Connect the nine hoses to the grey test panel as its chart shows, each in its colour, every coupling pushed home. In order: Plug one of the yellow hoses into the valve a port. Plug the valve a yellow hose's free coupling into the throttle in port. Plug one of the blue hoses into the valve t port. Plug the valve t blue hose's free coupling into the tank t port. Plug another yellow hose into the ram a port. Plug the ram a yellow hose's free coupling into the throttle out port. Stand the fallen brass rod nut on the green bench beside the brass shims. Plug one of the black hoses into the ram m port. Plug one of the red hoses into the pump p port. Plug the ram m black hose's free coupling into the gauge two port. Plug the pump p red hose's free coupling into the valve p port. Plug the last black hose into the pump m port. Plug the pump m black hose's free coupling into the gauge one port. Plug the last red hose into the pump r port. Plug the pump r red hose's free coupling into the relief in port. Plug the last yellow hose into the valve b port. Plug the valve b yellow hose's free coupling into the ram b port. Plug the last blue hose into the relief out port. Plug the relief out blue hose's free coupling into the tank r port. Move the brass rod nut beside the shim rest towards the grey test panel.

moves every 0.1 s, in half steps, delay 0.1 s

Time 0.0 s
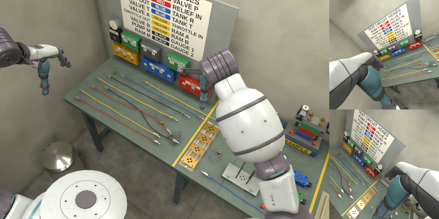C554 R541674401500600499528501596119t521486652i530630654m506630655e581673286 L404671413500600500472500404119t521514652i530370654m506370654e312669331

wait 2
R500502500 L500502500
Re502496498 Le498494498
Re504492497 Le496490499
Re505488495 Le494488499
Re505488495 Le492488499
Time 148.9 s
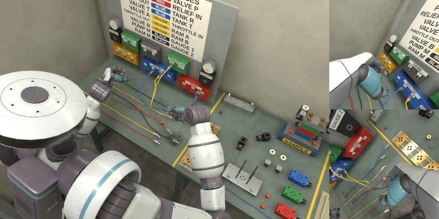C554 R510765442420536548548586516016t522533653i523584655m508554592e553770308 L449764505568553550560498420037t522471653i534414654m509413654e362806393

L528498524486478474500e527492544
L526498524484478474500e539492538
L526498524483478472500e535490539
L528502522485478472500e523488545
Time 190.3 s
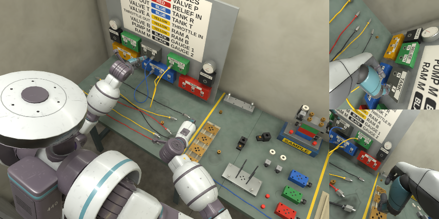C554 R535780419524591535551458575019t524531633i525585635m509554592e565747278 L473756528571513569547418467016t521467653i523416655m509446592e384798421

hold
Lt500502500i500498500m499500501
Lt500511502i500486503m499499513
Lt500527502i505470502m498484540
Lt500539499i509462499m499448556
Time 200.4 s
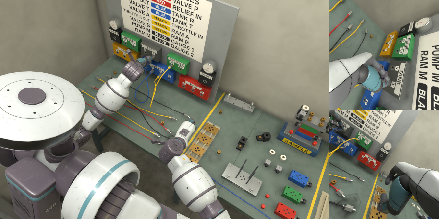C554 R534780418524591535551458575019t524531633i525585635m509554592e565747278 L482760534569518571556426464000t522447651i533438654m507428652e391794426

L524506524497500496500e515494508
L526506524510500513500e507490517
L526506524510500513500
hold
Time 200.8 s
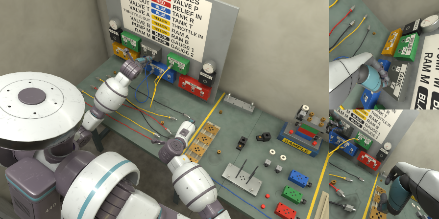C554 R534780418524591535551458575019t524531633i525585635m509554592e565747278 L482760534569517570553423466000t523447651i533437654m507429651e391794425

L524506524
hold
L524506522
L519506517
L513506508
L508506501
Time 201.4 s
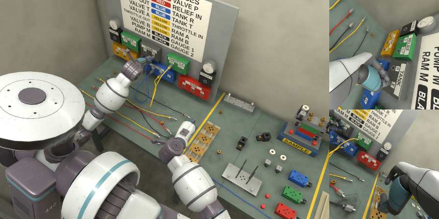C554 R534780418524591535551458575019t524531633i525585635m509554592e565747278 L482760534569517570555425465000t523446651i533437654m507429651e391794426

L505506495
L503506495
hold
hold
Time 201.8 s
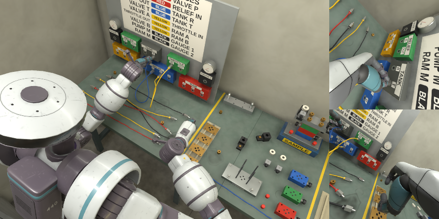C554 R535780419524591535551458575019t524531633i525585635m509554592e565747278 L482760534569517571555425464000t523447651i533437654m507429653e390795424

L500500500500500500500
hold
hold
hold
L500500500
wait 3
L502502500t503473487i496514494
L504504497t501485493i498505497m500508496
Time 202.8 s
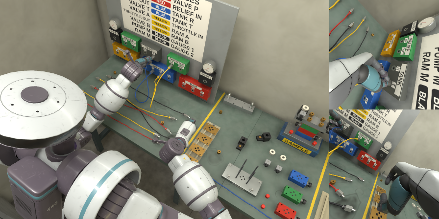C554 R535780419524591535551458575019t524531633i525585635m509554592e565747278 L482760533569516571555425464000t523447651i533437654m507429653e390795424

Lt499506500i501488501m501496500
Lt499519502i502481501m501489501
Lt498521502i502483501m502488501
L500500500t499517501i500487500m501491501
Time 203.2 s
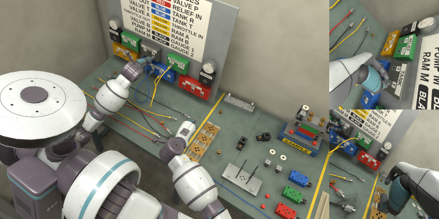C554 R534780418524591535551458575019t524531633i525585635m509554592e565747278 L482761533569516571555425464007t522453652i534428654m508424653e390795424

L483488497t500506500i499496500m501497500
L464480490498502500500
L444474481498508500500t500499500m500501500e454504501
L432474470496514503500e432504503
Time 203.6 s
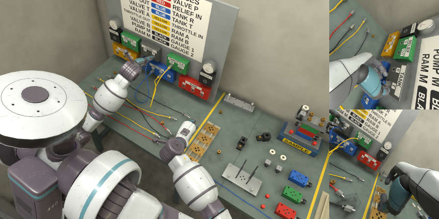C554 R535780419524591535551458575019t524531633i525585635m509554592e565747278 L479759532569517570555424464031t521468653i534416655m509416654e388796424

L427480463494524503500e417502501
L430486457493530505500e409500498
L434490454493534505500e405496499
L436490454491536506500e405490499
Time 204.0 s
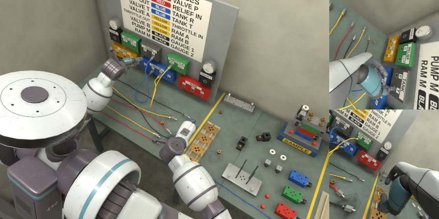C554 R535780419523591535551458575019t524531633i525585635m509554592e565747278 L465755524579521558551424459030t521467653i534417655m509417654e372796423

L436492454491534506500e409488498
L440490457492532503500e417486497
L454494467494526503500e435488498
L470494478496518503500
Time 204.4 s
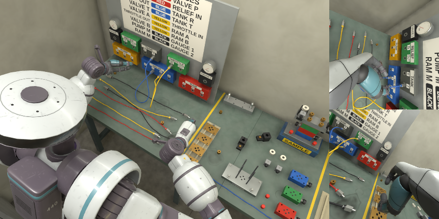C554 R535781419523591535551458575019t524531633i525585635m509554592e565747278 L452753513589526537542423452030t521467653i534417655m509417654e353794422

L486500490
L495500497498504500500
hold
L500500502
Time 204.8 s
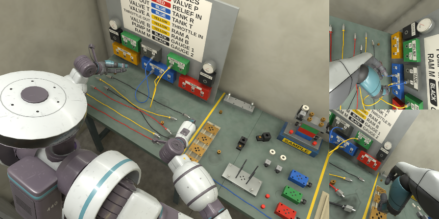C554 R535780419524591535551458575019t524531633i525585635m509554592e565747278 L448752509592528529539422451030t521467653i534417655m509417654e347793422

hold
L500500500t500505502i499493502m499504497
Lt500519503i497478503m498519483
Lt500534501i494465501m498525464
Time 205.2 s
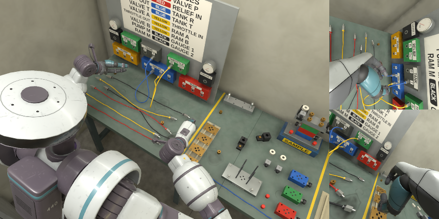C554 R535780419524591535551458575019t524531633i525585635m509554592e565747278 L448752510592528528539422451030t521468653i534417655m509417654e347793422

Lt500538497i490464496m500522451
Lt501528496i493476495m501509460
Li494489496m501503481
Lm501501493
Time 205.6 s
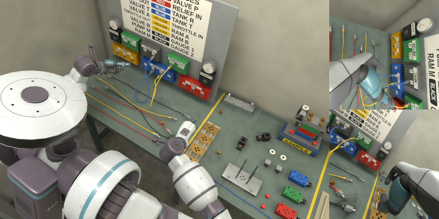C554 R535780419524591535551458575019t524531633i525585635m509554592e565747278 L448752509592528528539422451078t521508653i524374654m508446602e347793422

Lt500501500m500500496
hold
Rt500500501i500501502
Rt500494509i498509511
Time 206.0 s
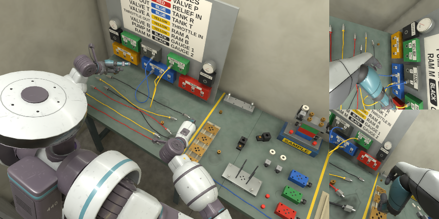C554 R535780419524591535551458575019t524531633i525585635m509554592e565747278 L448752509592528528539422451085t522514652i521371652m508446594e347793422

Rt500479518i496525518
Rt501467518i497532515
Rt498464509i499528506
Rt497476501i500519499
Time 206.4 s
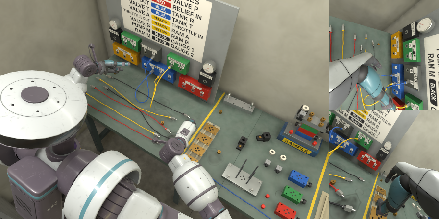C554 R535780419524591535551458575052t525511651i522611654m509554592e565747278 L448752509592528528539422451085t522513652i521371652m508446593e347793422

Ri500509498
hold
hold
R502498502i500498501 Lt500498500i500502501
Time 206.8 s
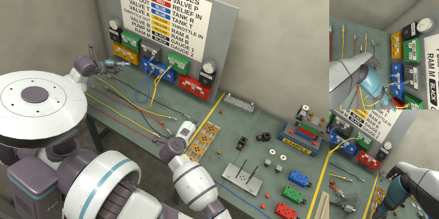C554 R535780419524591535551458575084t522487652i522629653m509554592e565747278 L448752509592528528539422451085t522513652i521371652m508446593e347793422

R509484507t500503501i500489502 L502500500505504505500t500495501i500511502
R521466515502500498500t500506501i500486502 L502498498512510510500t500492501i500514502
R534444523504500497500t500510501i500486501 L504496497517514518500t500490501i500514501
R543430530506500497500t500511501i500490500 L504496497520518521500t500489501i500511500
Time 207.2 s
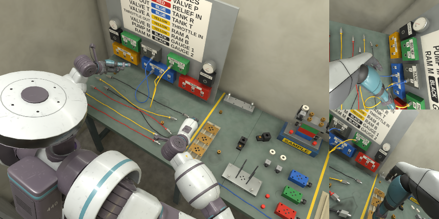C554 R538776421524590535550457575074t522491653i522617655m509554592e566746279 L448752509591532526541427444073t522508653i521383655m508446593e346792423

R550422533506500497500t500510500i500490500e523464517 L506494497524520522500i500511500
R552422532506498497500t500510500i500489500e523462519 L505496495524520522500i500511495
R552420532505498495500t500510500i500489500e521466517 L505494495524520522500t499498498i501510489
R545430529506500497500t500510500i500489500e517474518 L505496495524520522500t499495499i502509484
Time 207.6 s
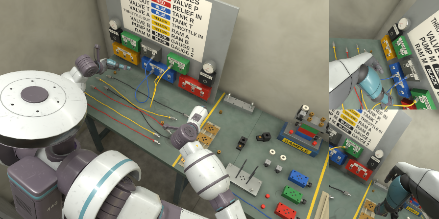C554 R548759428526588539549453574053t522505654i522603655m509554592e570739283 L449752508588544519543446428055t522498654i522399652m508446593e338786429

R536442525506500497500t499510500i500489500 L505490495524520522500t500492500i503508486
R525464516t499510500i500489500 L505496493522520523500t500492498i502509491
R511480506t500510500i501489500 L507492493524520522500t501490492i502510497e468462529
R504492501t500510500i501494500 L507494493524520522500t502489484i500503499
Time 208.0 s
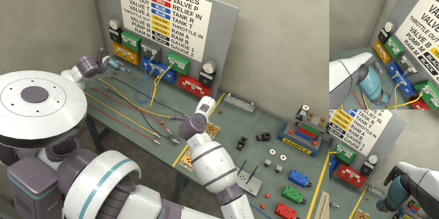C554 R555749433527587541548451572037t521515654i522591655m509554592e573735286 L450751507583554515539464415042t521490653i525409636m508446593e332780434

Rt500510500i500496500 L505494493524520522500t502489482i500503500
Rt500511500i500498500 L505494495522520523500t501490488i500502500
Rt500501499i500496499 L507494495522522525500t500490494
Rt500506498i501491498m500500498 L507496495524522522500t500500501
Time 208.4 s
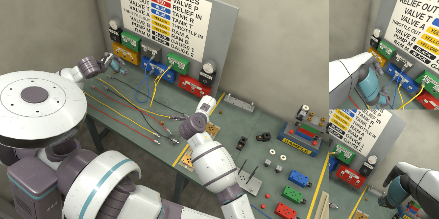C554 R555748433527587541548450572019t521529654i523584655m509554592e573735286 L451750505573567514529489405023t524474634i525415635m508446593e326772440

Rt500502500i500501500m500500501 L507494493524520522500t501496500i501508497m500500497
Rt500503500i500499500m500500501 L507496491524520522500t501503499i500501500m501500500
Rt501508499i501494499m500500498 L507494493524520522500t500499499i500499501
Rt500500501i500502500m499500500 L507496493522520523500t500496499m500500501e481464523
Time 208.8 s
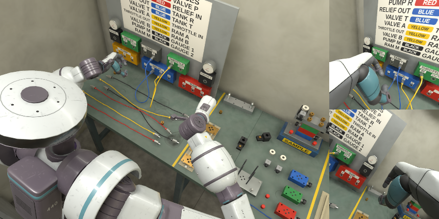C554 R555748433527587541548450572015t521532653i523580654m509554593e573735286 L453750504562577517514510402019t524472633i526419634m509446592e322765444

Rt499500501m500500501 L507494493522520523500t500494498i500504498m500500499
Rt499497501i499506501m500500502 L507496493524520522500t501488496i502512495m500500496
L507496491524522522500t500499500i500498500m500500501
L507496491522520523500m500500502
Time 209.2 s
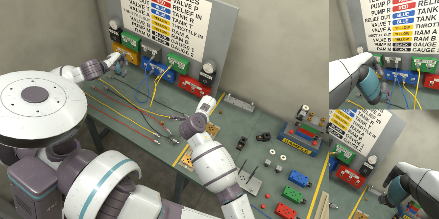C554 R555748433528587541548450572015t521533654i523583654m509554593e573735286 L454749503550583522496528404008t525463631i527425632m509446590e319758449

L507496493522520523500
L507498493524520522500
L507496491524522522500
L508496489522522523500
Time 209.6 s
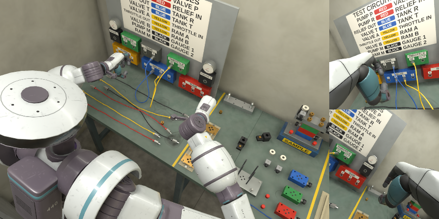C554 R555748433527587541548450572016t521533654i523583655m509554593e573735286 L455748501539587530476542412015t524467633i526416635m509446593e318753452

L507498491522520523500e492470515
L507498493522518521500
L505498495517514516500
L503500495512510510500
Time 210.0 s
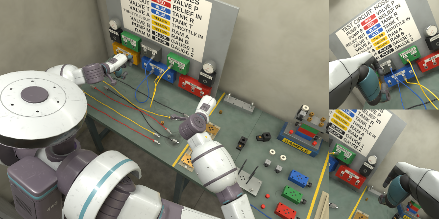C554 R555748433528587541548450572016t521533654i523583655m509554593e573735286 L456748500529587540456549425016t524467633i526416635m509446593e317747455

L502500498505506505500
hold
L500500500500500500500
hold
hold
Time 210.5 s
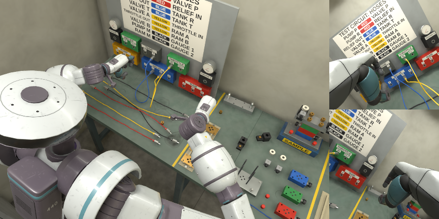C554 R555748433527587541548450572016t521533654i523583655m509554593e573735286 L456748500528587542452550428016t524467633i526416635m509446593e316746456

hold
Le507522491
Le515546477
Le522560470
Le525564468
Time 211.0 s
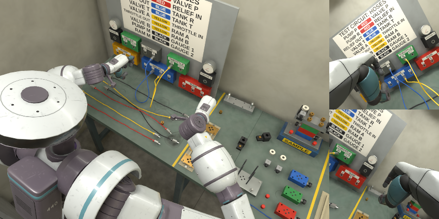C554 R555748433527587541548450572016t521533654i523583655m509554593e573735286 L456748499528587542452550428016t524467633i526416635m509446593e318751454

Le531566467
Le535566464
Le538566461
L500500500e542564461
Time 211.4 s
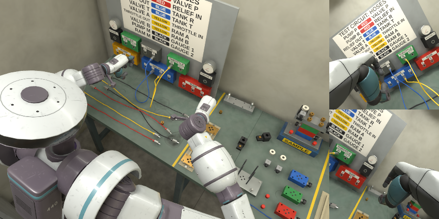C554 R555748433527587541548450572016t521533654i523583655m509554593e573735286 L456748499528587541452550428016t524467633i526416635m509446593e324764447

Le544562458
L500500500e548562458
Le552560457
Le557558454
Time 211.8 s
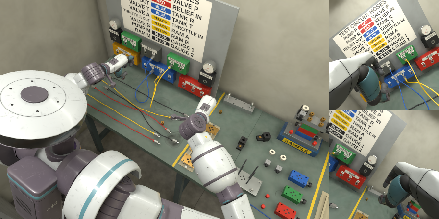C554 R555748433527587542548450572016t521533654i523583655m509554593e573734286 L456748499528587541452550428016t524467633i526416635m509446593e333777438

L500498500e559554454
Le561550454
Le565548453
L500500502e569544452
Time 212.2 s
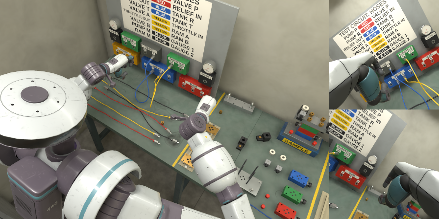C554 R555748433527587541548450572016t521533654i523583655m509554593e573735286 L456748499528587541452550428016t524467633i526416635m509446593e346789428

Le571540452
Le571536452
Le550522468
hold
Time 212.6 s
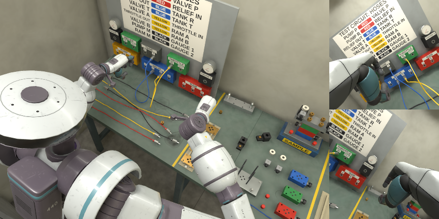C554 R555748433527587541548450572016t521533654i523583655m509554593e573735286 L456748500528587541452550428016t524467633i526416635m509446593e361798418

hold
L498500500
hold
hold
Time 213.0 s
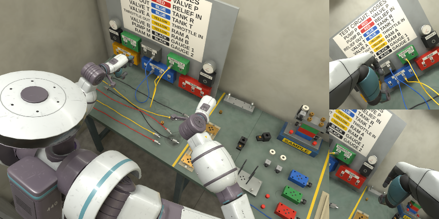C554 R555748433527587541548450572016t521533654i523583655m509554593e573735286 L456748500528587542452550428016t524467633i526416635m509446593e363799417

B500501500
B500505500
B500511500
B500517500
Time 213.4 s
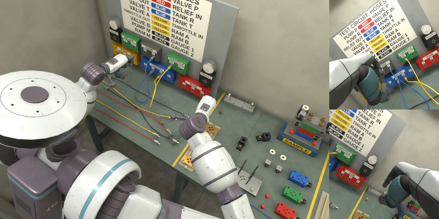C554 R555748433527587542548450572016t521533654i523583655m509554593e573735286 L455748500527587542452550428016t524467633i526416635m509446593e362799417

B500523500
B499527500
B499530500
B500533500
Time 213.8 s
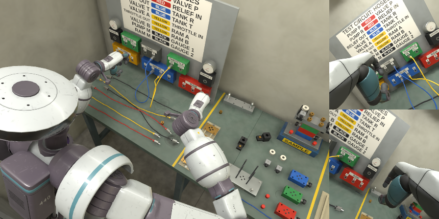C554 R549748437527587542548450572016t521533654i523583655m509554593e565735291 L449748504527587542452550428016t524467633i526416635m509446593e355798422

B500535499
B499536499
B499536500
B500535500
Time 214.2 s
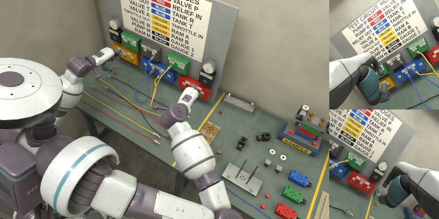C554 R535748446527587541548450572016t521533654i523583655m509554593e553735299 L436748513528587542452550428016t524467633i526416635m509446593e343798430

B500533500
B499530500
B499526500
B500522500
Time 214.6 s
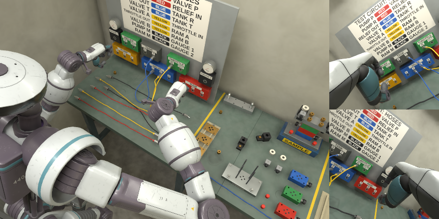C554 R524748453528587541548450572016t521533654i523583655m509554593e541735307 L424748520528587541452550428016t524467633i526416635m509446593e330798438

B500517500
B500511500
hold
hold
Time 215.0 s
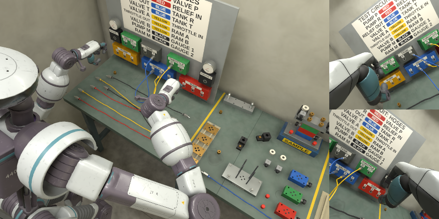C554 R516748458528587541548450572016t521533654i523583655m509554593e534735311 L416748525528587541452550428016t524467633i526416635m509446593e324798442

hold
hold
hold
hold
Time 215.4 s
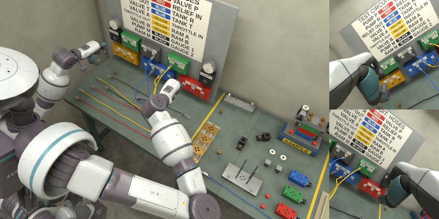C554 R517748458527587541548450572016t521533654i523583655m509554593e534735311 L417748525528587542452550428016t524467633i526416635m509446593e324798442

hold
hold
hold
R490504502501504508500 L493518507495500505500
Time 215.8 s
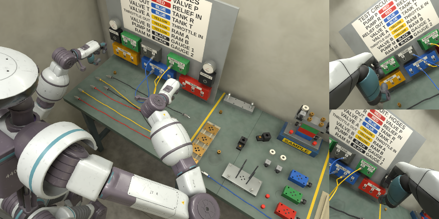C554 R516748458528587541548450572016t521533654i523583655m509554593e534735311 L417748525528587542452550428016t524467633i526416635m509446593e324798442

R479510505503510516500 L485542519487500508500
R467516511503514522500 L476566530478498514500
R461520512504516528500 L471580535472498517500
R458522513505518532500 L470588537473500519500
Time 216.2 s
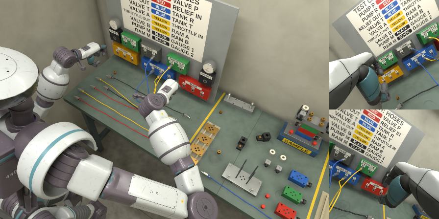C554 R512750459521589541557454568016t521533654i523583655m509554593e533739315 L414756528522591534449540424016t524467633i526416635m509446593e322798444

R457522511503520534500 L470592537473500519500
R457520511501520534500e481544548 L469594535475498518500
R457520511501518534500e483540543 L471596533476498516500
R457522511499516535500e480540542 L468596529482500513500
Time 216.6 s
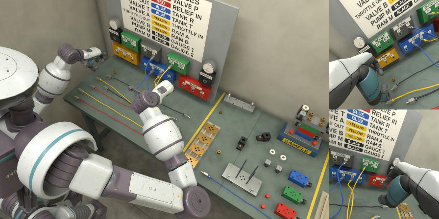C554 R502754461504591542576470558016t521533654i523583655m509554593e529750324 L406776535509599514446517417016t524467633i526416635m509446593e318796446

R457524511497516535500 L466596530487500510500
R459518513497516535500 L465588532493500505500
R461522512498514537500 L462584530
R461522510496514537500 L470564525
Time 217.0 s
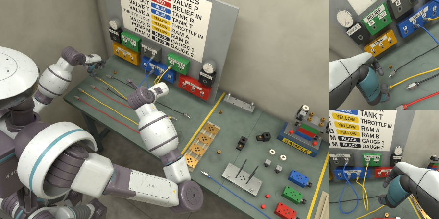C554 R492759464486590542588492547016t521533654i523583655m509554593e524759333 L399797541502600503445504416016t524467633i526416635m509446593e313795445

R463520508496514535500 L479544518
R463520510496512535500e476530526 L489520510
R465522510494510535500
R465522510494510537500 L500500500
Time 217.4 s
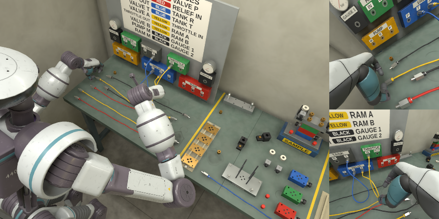C554 R483763466466584542591517538016t521533654i523583655m509554593e518767339 L394807545502600503445504416016t524467633i526416635m509446593e309796442

R465522510494510537500
R467522509492508536500
R467520509492508536500
R467520511492508538500
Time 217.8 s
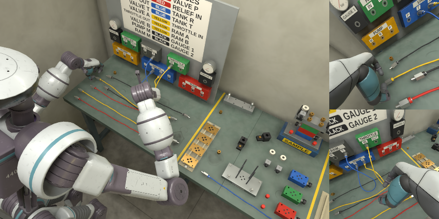C554 R475767468447575540585544530016t521533654i523583655m509554593e511774343 L394807545502600503446504416016t524467633i526416635m509446593e309796442

R469520509492506538500
R469522509490504538500
R469520509490504536500
R471520509492504536500
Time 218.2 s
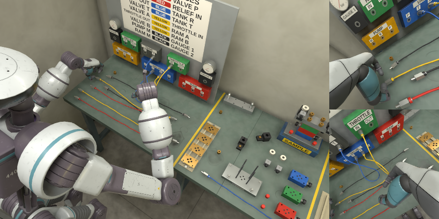C554 R467771469430560539570568522016t521533654i523583655m509554593e503780346 L394807545502600503446504416016t524467633i526416635m509446593e309796442

R471520507491504534500
R479514505492504528500
R485510505495502519500
hold
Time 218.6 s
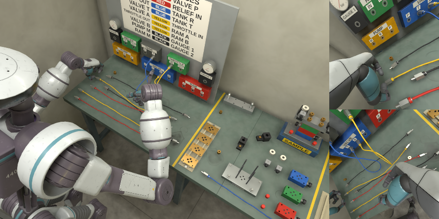C554 R461774471418544538552584515016t521533654i523583655m509554593e496786348 L394807545502600503446504416016t524467633i526416635m509446593e309796442

R498502500500500502500
hold
hold
hold
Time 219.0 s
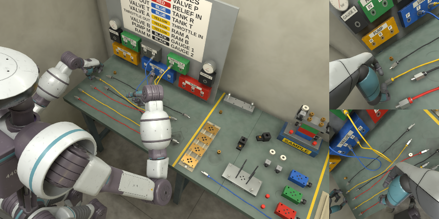C554 R460775471417541538549586514016t521533654i523583655m509554593e495787348 L394807545502600503446504416016t524467633i526416635m509446593e309796442

L500504500
L500510502
L502512502
L502512502
L500512500
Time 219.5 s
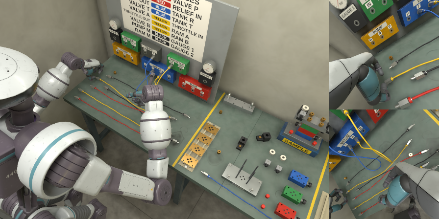C554 R460775471417541538549586514016t521533654i523583655m509554593e495787348 L394809545502600503446504416016t524467633i526416635m509446593e309796441

L500512500
L500510500
L500512500
L500512500
